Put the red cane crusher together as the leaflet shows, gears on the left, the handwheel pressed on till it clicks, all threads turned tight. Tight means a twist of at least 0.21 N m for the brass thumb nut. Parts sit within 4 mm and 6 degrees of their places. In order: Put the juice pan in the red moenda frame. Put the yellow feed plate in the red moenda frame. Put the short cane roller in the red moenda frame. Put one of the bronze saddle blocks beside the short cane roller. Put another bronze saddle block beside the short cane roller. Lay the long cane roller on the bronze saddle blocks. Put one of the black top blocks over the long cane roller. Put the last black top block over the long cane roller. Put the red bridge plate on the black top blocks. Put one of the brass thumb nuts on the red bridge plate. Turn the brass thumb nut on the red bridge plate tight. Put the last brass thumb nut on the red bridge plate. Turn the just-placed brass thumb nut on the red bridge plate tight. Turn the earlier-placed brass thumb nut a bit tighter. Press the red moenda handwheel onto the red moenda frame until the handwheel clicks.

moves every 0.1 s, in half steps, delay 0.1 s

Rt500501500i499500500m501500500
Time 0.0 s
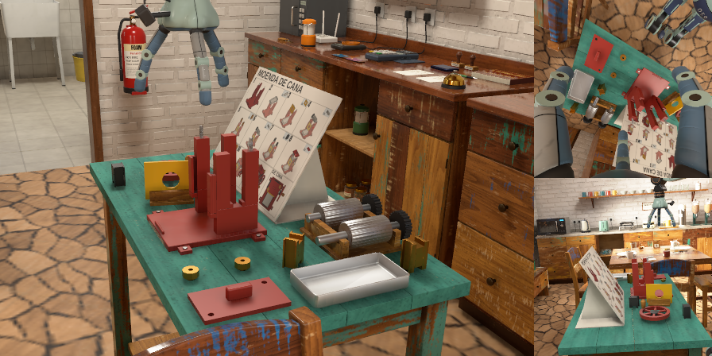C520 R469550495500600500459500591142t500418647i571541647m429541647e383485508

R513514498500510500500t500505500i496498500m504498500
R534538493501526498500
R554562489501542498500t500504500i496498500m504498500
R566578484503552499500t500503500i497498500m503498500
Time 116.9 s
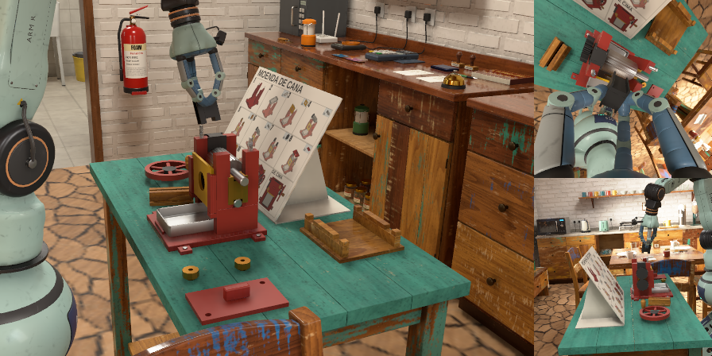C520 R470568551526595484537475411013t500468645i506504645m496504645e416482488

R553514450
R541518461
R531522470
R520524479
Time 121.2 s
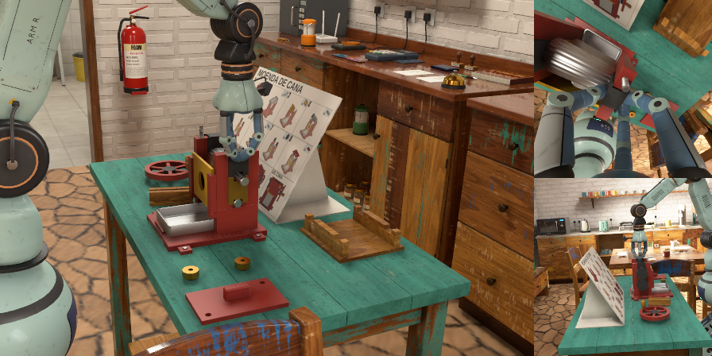C520 R486591536502600500542499409015t500465645i506503644m495503644e425484491

Rt500490500i512507502m487507502
Rt500496500m489506502
Rt500502501m495503501
Rt500504501
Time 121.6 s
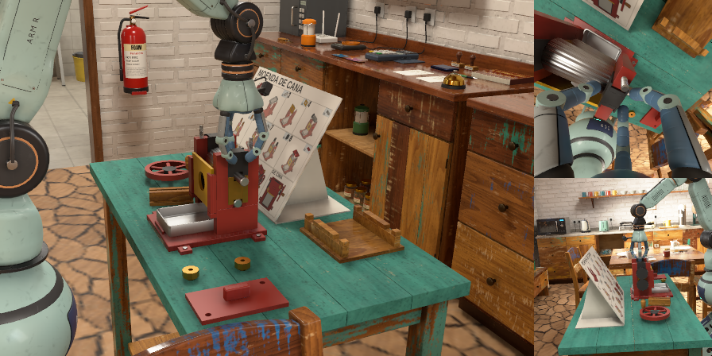C520 R486591536502600500541499409039t500457645i518510646m482510646e425484491

hold
hold
Rt500501501
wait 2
R500470500
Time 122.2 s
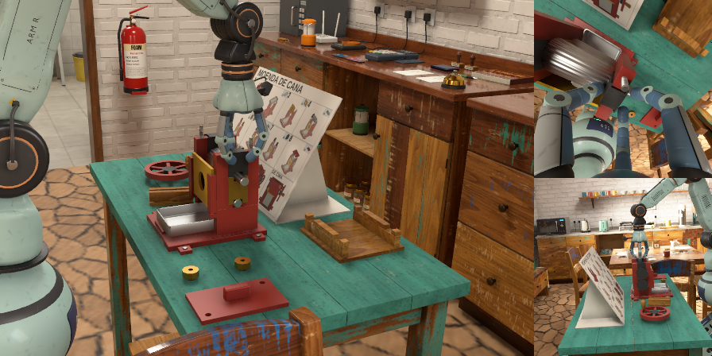C520 R486591536502600500541499409038t500461647i518510647m482511647e425484491

R501444492
R503452454
R505480415501500503500
R508508395
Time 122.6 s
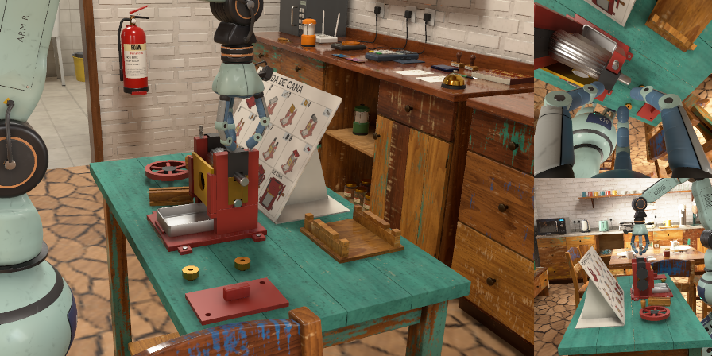C520 R487582526502600501542500409038t500461647i518510647m482511647e418482486

R508526389
R509540387
R509546391
R508556395497500501500
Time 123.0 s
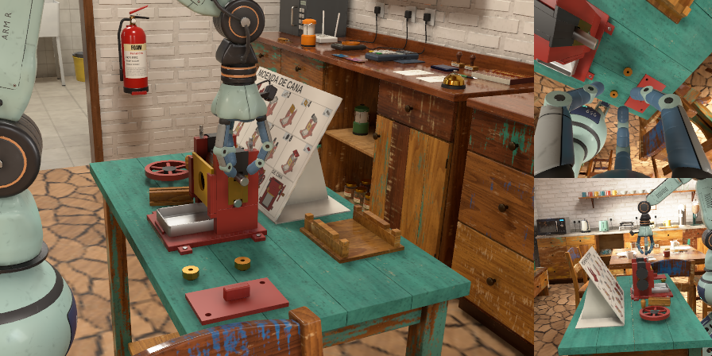C520 R489590502501600502542501409038t500461647i518510647m482511647e416481484

R507564399
R508570408
R507572418
R504570432
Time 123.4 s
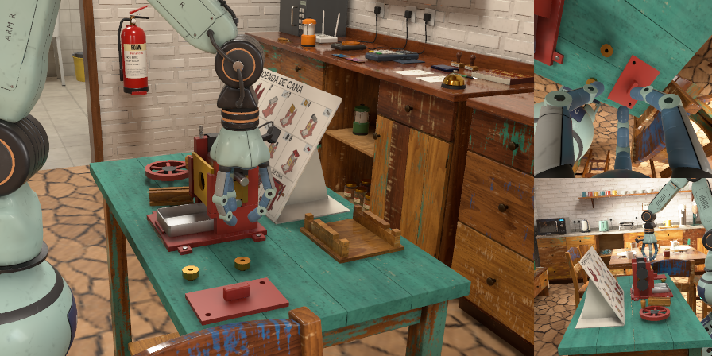C520 R490602484500600501541501409038t500461647i518510647m482511647e422483484

R503564446497498501500
R502554463
R501542479498500499500
R501524492
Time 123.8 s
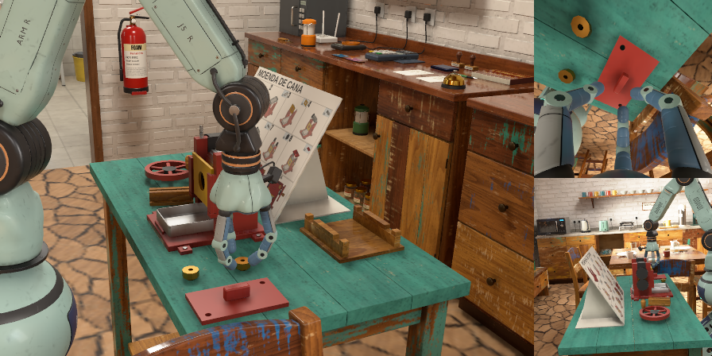C520 R490616473499600501542501409038t500461647i518510647m482511647e435487481

hold
hold
hold
Rt500512500
hold
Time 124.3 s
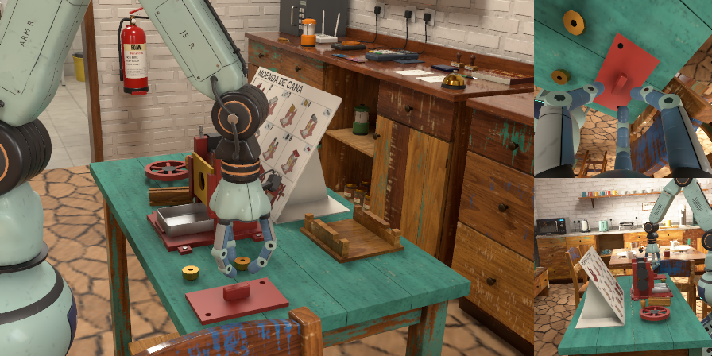C520 R490617473500600500542500409037t500462647i518510647m482511647e436487481

hold
hold
Rt500501500
hold
hold
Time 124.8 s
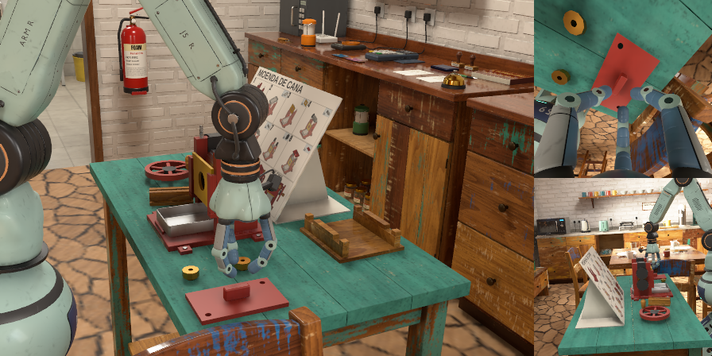C520 R490617473500600500542500409030t500473647i518510647m482511647e436487481

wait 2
R500514500
R498530499
R498536499
R498534499
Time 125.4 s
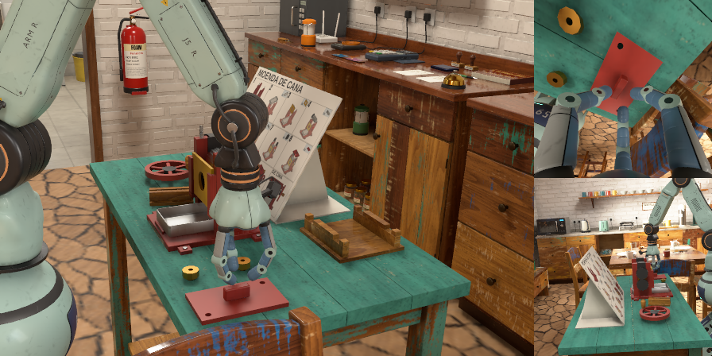C520 R490622473500600500542500409030t500473647i518510647m482511647e440489481

R498528499
R498526499
R500522500
R500516500500502500500
